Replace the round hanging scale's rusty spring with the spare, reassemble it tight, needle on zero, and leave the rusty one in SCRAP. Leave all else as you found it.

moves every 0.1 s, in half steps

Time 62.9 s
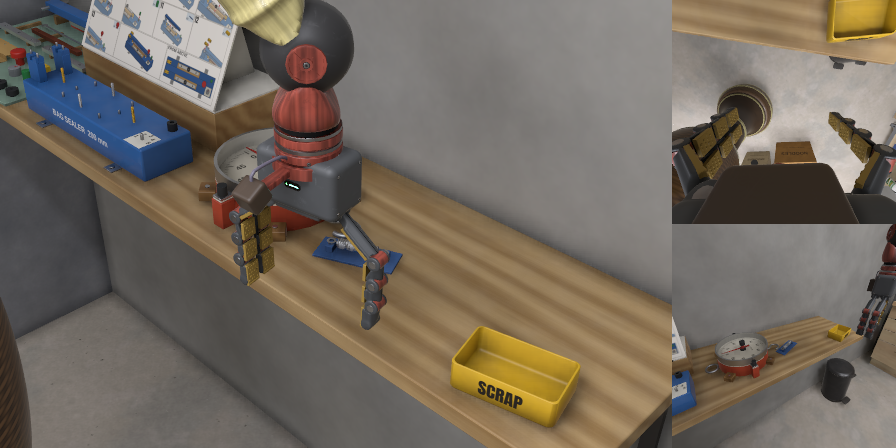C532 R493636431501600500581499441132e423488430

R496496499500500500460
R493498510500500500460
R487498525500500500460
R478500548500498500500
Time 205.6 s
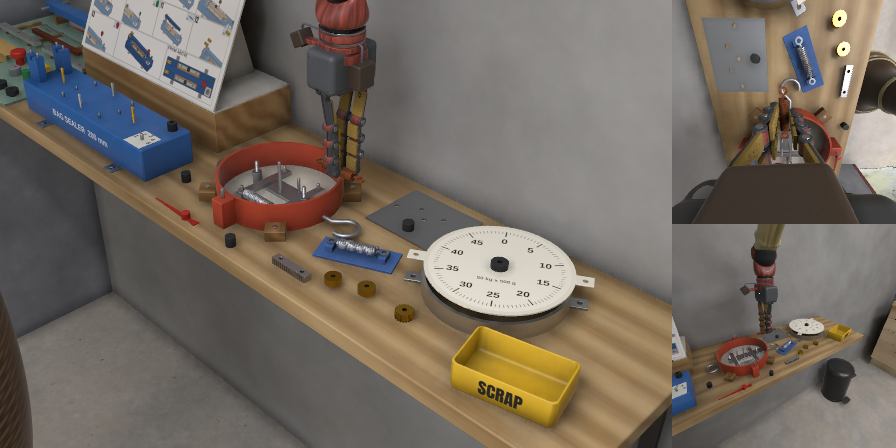C532 R503649527499600501431500427015e435515479

R554496399498494499500
R554496399498494499500
R554496399498494499500
R556496400500494500500
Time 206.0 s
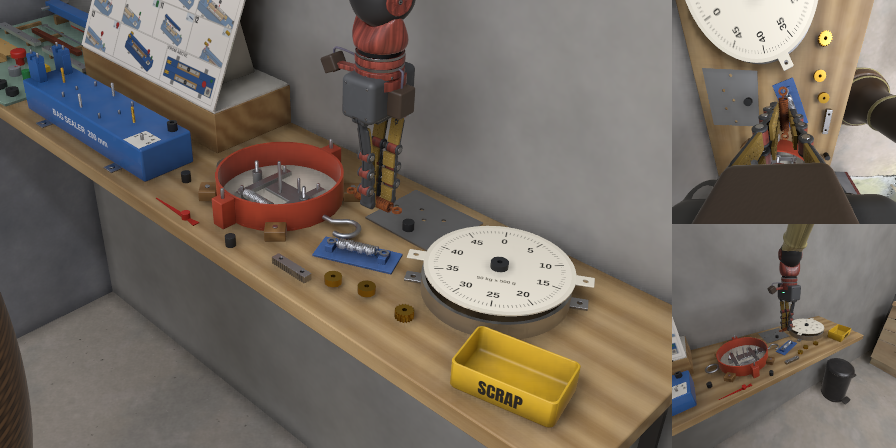C532 R515649506500600500435500424015e441515468

R556496400500494500500
R554496399498494499500
R554496399498494499500
R554496399498494499500
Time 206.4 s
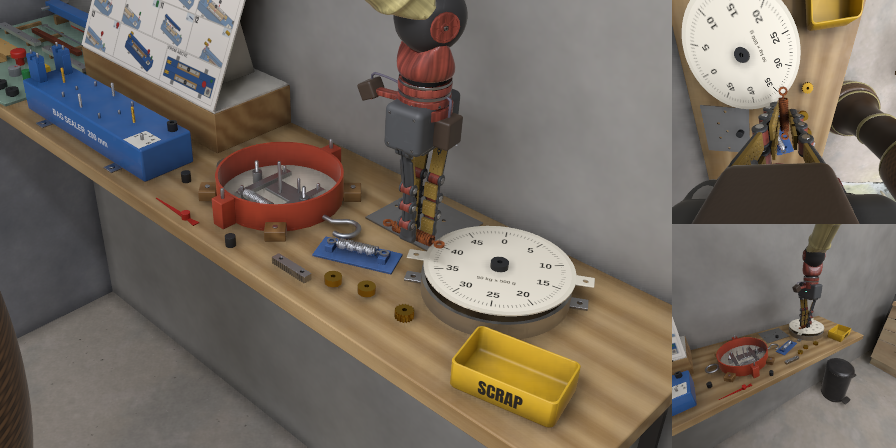C532 R527649485499600500438500422015e447516457

R554496399498494499500
R554496399500494497500
R554496399500494497500
R556496400498494499500
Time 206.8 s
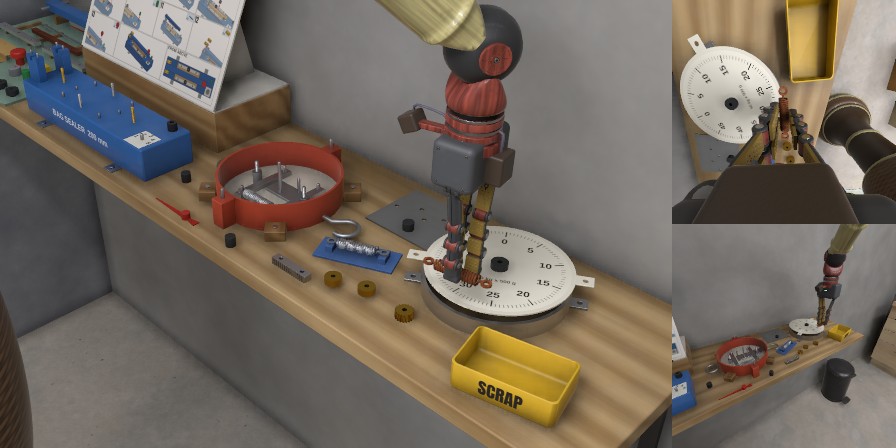C532 R538649464500600500441500419015e453520447

R554498401498494499500
R549504405
R543510418
R532518437498498499500
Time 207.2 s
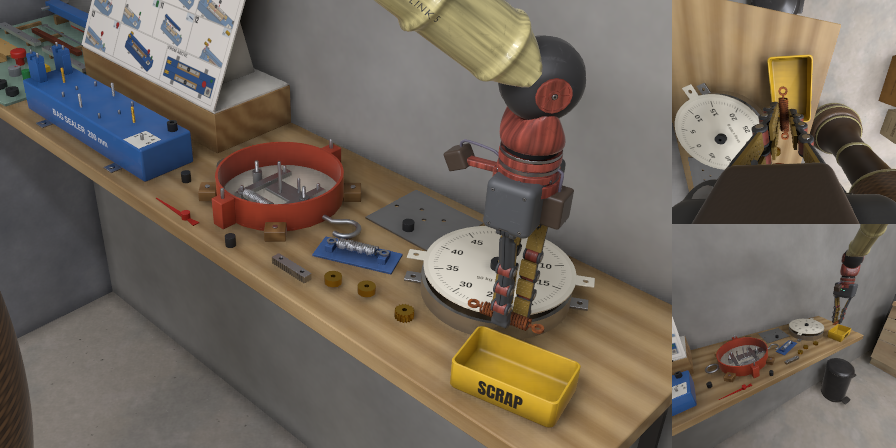C532 R549651445499600500444500417015e459527437

R518520464
R506518485
R497510498
hold
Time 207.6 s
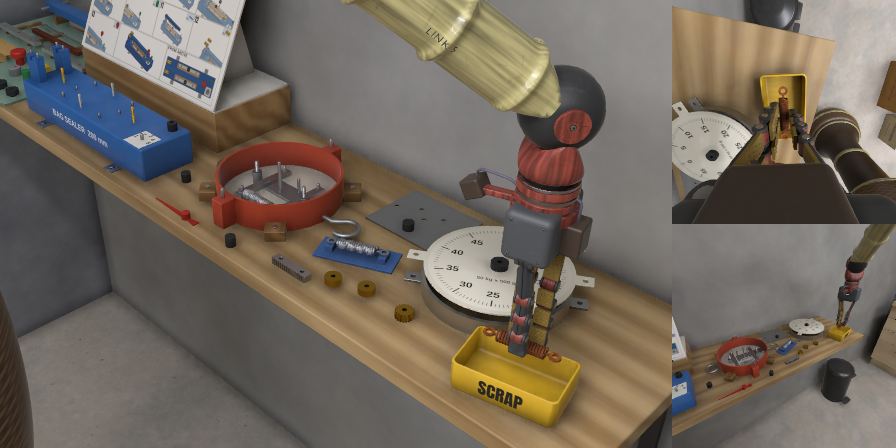C532 R552655440500600499444499417015e462531435

R497496500
hold
R498500499
R496510499
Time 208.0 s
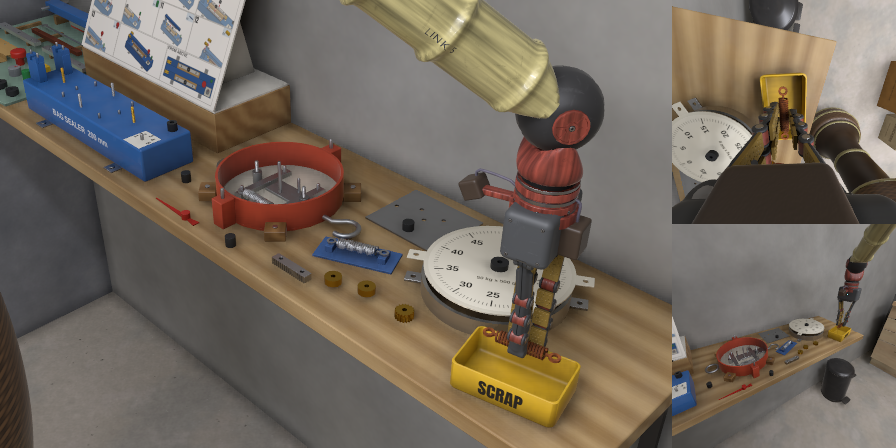C532 R552655440500600499444499417015e462531435

R494524498500498500500
R494540498
R496544499
R496540499501500498500
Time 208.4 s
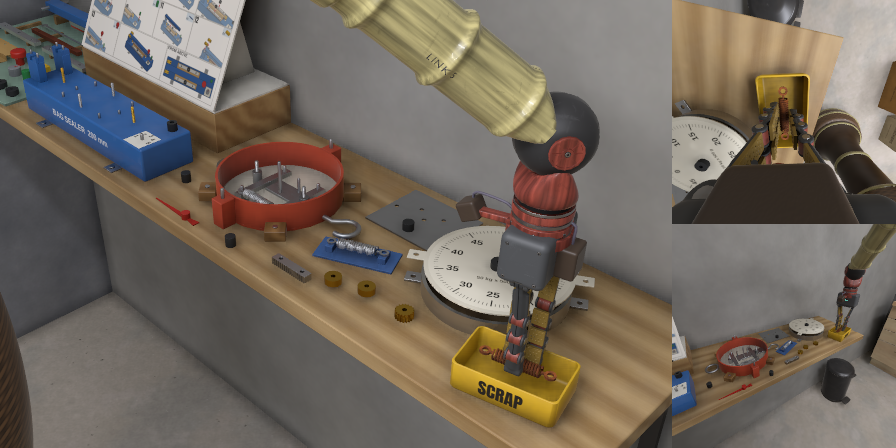C532 R552663439499600499445499416015e464536435

R496530499
R496518499
R496512499
hold
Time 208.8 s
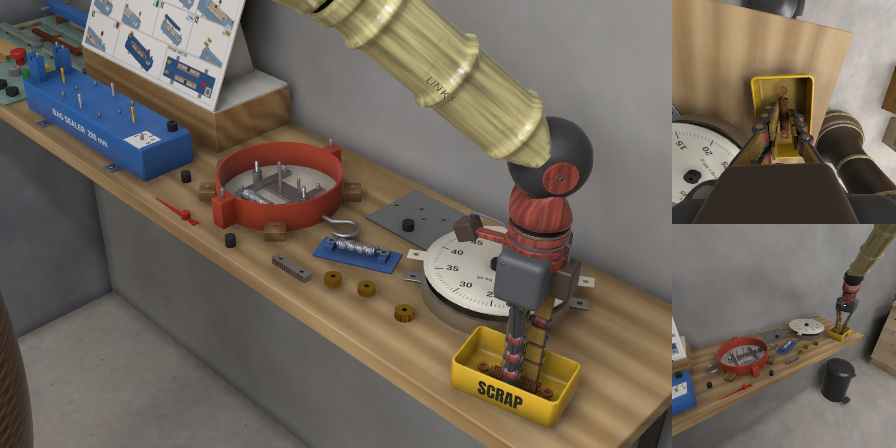C532 R552669439500600500445500416015e465539435

hold
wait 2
R497498500500500500510
R497498500500500500509
hold
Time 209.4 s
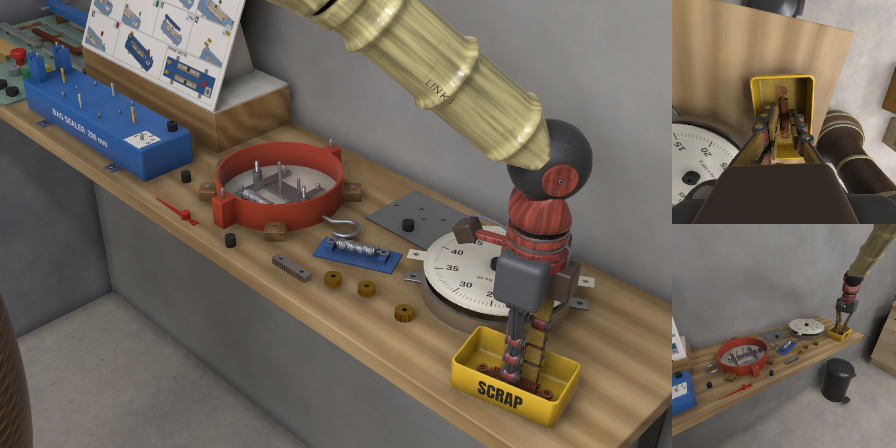C532 R552669440500600500445500416018e465539435

hold
hold
hold
hold
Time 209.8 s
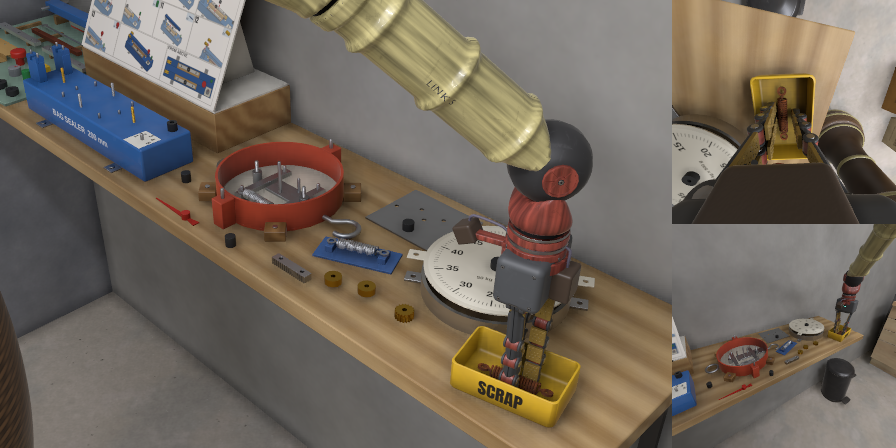C532 R552669440500600500445500416024e465539435

hold
hold
hold
R496496499
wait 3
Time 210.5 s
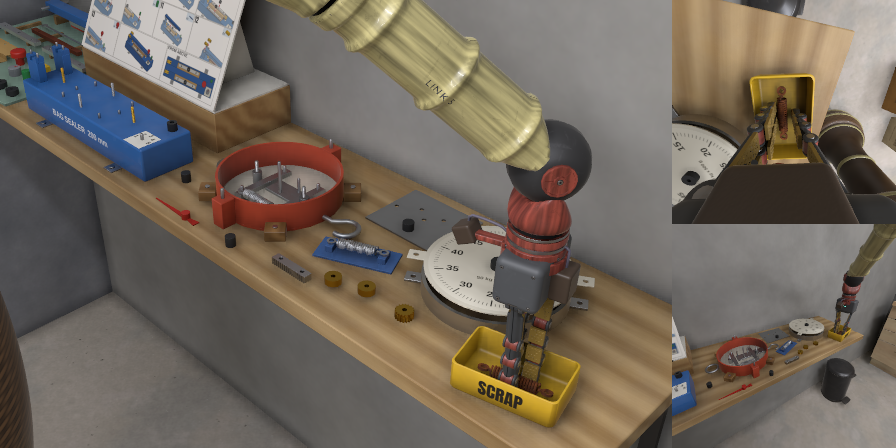C532 R551669440500600500445500416024e465539435

R496478499
R496460499
R497442500
R495442504
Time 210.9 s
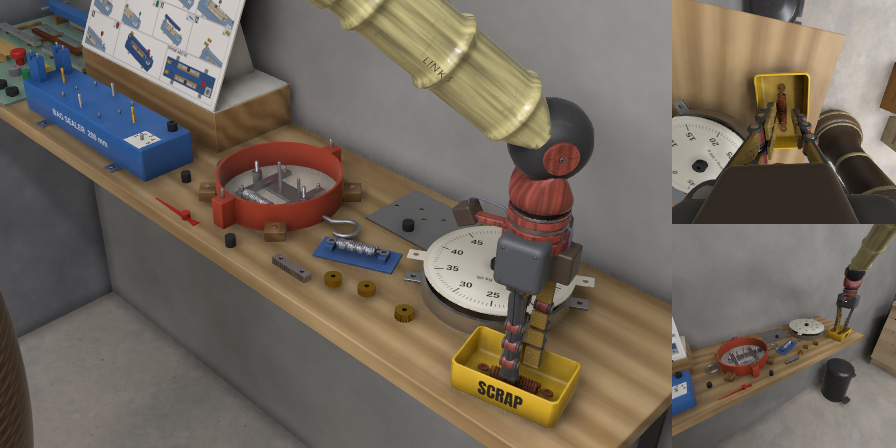C532 R551662440500600500445500416024e463535435

R489450516
R476462534
R459476559500496500500
R447484580500494500500
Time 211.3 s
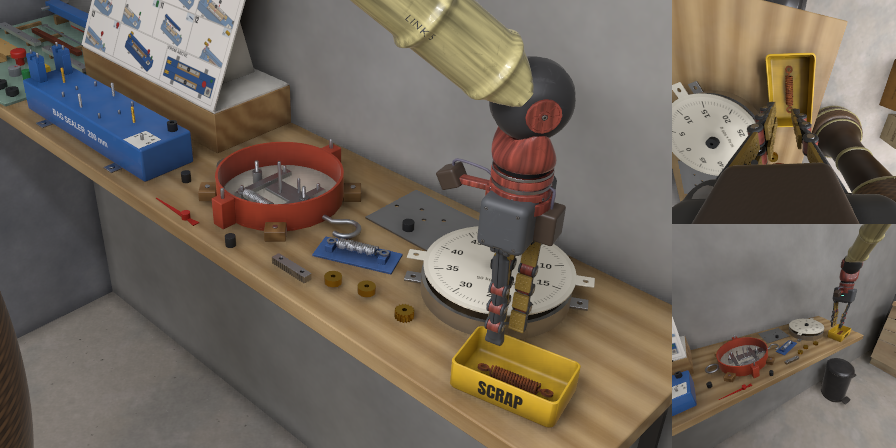C532 R546655448501600500446500416024e459527438

R437492590499492502500
R437494593500492500500
R436496592502492501500
R436496592502492501500
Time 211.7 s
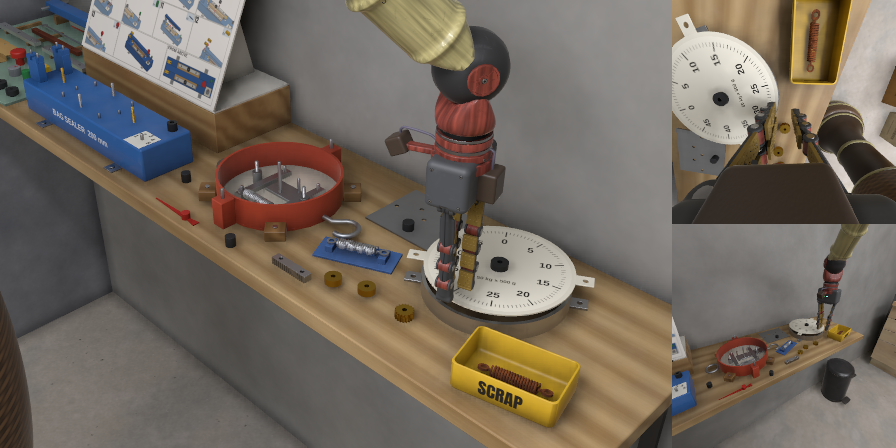C532 R533655468500600500451500413024e453521448

R436496592502490501500
R437496593502492501500
R437496593502492501500
R437496593500492500500
